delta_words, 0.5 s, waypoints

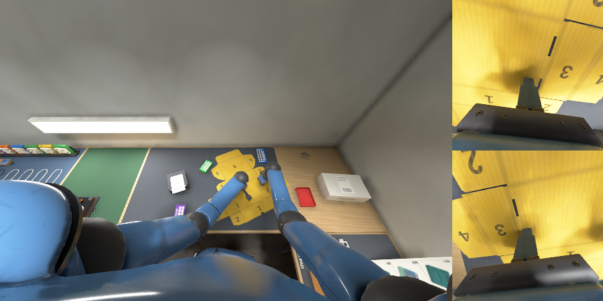R 237 904 447, -5 99 11, -90 0 -43, 0. L 63 904 389, -6 99 11, -90 0 -43, 0. Base. Camera 925, 0 78 62, 100 0 0

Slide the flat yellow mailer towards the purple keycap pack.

R left 5 down 6 near 15 cw 3 L left 8 down 6 near 8 cw 3 open 1 B500500500
